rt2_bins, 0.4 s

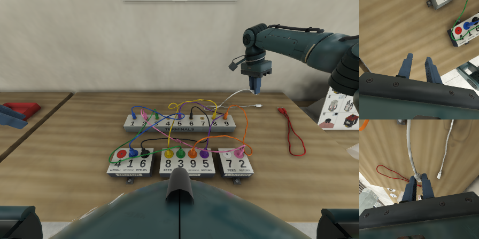R 573 -334 143, -21 -33 -92, 93 22 -29, 14. L 325 420 210, 25 -22 -94, -67 -74 0, 30. Base. Head 0 46. Camera 110 0 432, 70 0 -72, 0 -100 0

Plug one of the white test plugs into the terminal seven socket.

0 115 174 147 180 151 147 254 128 128 128 128 128 128 187 128 128 128 128 128
